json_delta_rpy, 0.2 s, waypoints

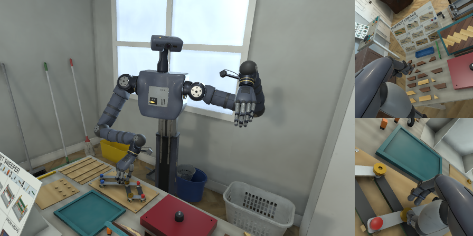R 408 -61 52, 2 0 -100, 92 -40 2, 18, tips 15 38 121, 24 70 126, 6 70 126, -10 40 66, -21 39 59. L 409 453 470, 0 0 -100, -100 0 0, 96, tips 15 12 123, 21 -106 124, 4 -106 125, -13 -107 122, -28 -104 102. Base. Camera 1260 415 718, -92 -24 -30, -27 96 6

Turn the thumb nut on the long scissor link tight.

{"right": {"position": {"x": -8.7, "y": 2.6, "z": -9.6}, "rotation": {"roll": -0.2, "pitch": 1.0, "yaw": 9.2}, "grip": 0.60, "thumb": {"thumb_x": 4.1, "thumb_y": -40.6, "thumb_z": 3.5}, "index": {"index_x": -0.1, "index_y": -0.1, "index_z": 0.0}, "middle": {"middle_x": 0.0, "middle_y": 0.1, "middle_z": 0.0}, "ring": {"ring_x": 0.0, "ring_y": 0.1, "ring_z": 0.1}, "little": {"little_x": 0.5, "little_y": 0.3, "little_z": -0.2}}, "left": {"position": {"x": -0.8, "y": 1.0, "z": 0.2}}, "base": {"forward": -0.2, "left": 0.0, "turn_left": 0.0}}
